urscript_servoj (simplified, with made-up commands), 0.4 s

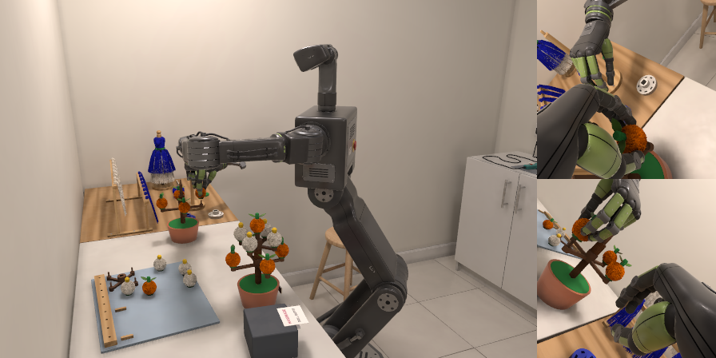R joints 52 40 -63 82 -49 36 98, 554 -58 141, 27 56 -78, 18 77 61, 20, tips 15 29 124, 24 64 126, 7 65 125, -10 40 66, -22 39 60. L joints 94 43 -100 102 102 -47 -18, 474 85 183, -1 1 -100, -31 95 2, 30, tips 15 -22 124, 24 -67 125, 6 -68 125, -10 -43 56, -22 -42 51. Torso joints 450. Base. Camera -263 1544 721, 29 -91 -29, -95 -30 -1
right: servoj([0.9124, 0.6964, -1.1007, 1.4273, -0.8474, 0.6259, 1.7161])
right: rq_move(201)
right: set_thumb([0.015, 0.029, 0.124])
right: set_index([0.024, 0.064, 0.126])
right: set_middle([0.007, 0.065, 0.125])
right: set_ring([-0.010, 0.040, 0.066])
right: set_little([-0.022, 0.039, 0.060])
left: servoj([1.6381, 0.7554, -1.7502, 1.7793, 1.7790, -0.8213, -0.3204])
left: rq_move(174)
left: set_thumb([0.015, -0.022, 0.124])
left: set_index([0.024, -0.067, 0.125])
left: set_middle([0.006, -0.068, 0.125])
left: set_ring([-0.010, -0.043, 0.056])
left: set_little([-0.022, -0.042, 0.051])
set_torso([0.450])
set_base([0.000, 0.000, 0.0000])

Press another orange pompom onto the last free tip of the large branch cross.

right: servoj([0.9127, 0.6965, -1.1011, 1.4282, -0.8478, 0.6253, 1.7167])
right: rq_move(202)
right: set_index([0.024, 0.063, 0.125])
right: set_ring([-0.010, 0.040, 0.065])
right: set_little([-0.021, 0.039, 0.060])
left: servoj([1.6252, 0.7698, -1.7438, 1.7863, 1.7807, -0.8106, -0.3535])
left: rq_move(215)
left: set_thumb([0.018, -0.051, 0.115])
left: set_index([0.022, -0.053, 0.121])
left: set_middle([0.005, -0.055, 0.120])
left: set_ring([-0.011, -0.043, 0.056])
left: set_little([-0.021, -0.042, 0.051])
